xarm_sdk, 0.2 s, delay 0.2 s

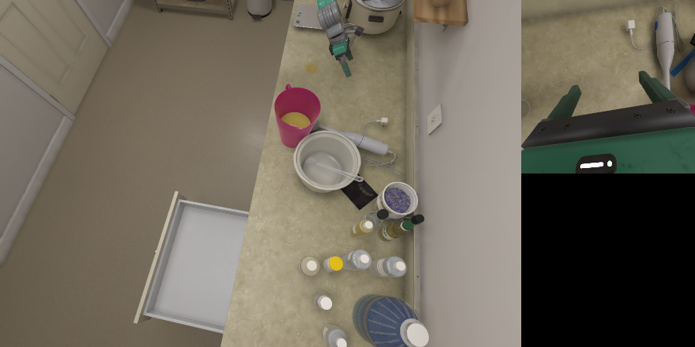R 566 -245 1093, 54 -21 -82, -5 -98 21, 105. Base. Camera 387 -1125 2014, -10 35 -93, 98 18 -4
arm.set_servo_cartesian([565.8, -245.2, 1093.2, 165.5, -32.4, 4.8])
arm.set_gripper_position(808)
base.move(0.0, 0.0, 0.0)

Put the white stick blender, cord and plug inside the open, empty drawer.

arm.set_servo_cartesian([634.5, -254.1, 1053.6, 167.9, -41.5, -5.0])
arm.set_gripper_position(676)
